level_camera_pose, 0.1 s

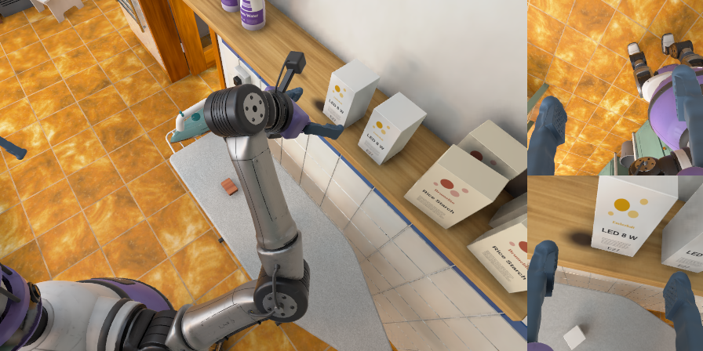R 88 458 372, 64 61 47, 60 0 -80, 100. L -697 645 416, 0 100 0, 99 0 -14, 100. Camera 2010, -2 89 46, 100 2 0
R522614343564561547560500420100 L326661354500600500599500486100

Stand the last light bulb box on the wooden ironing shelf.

R513621338565561545557500418100
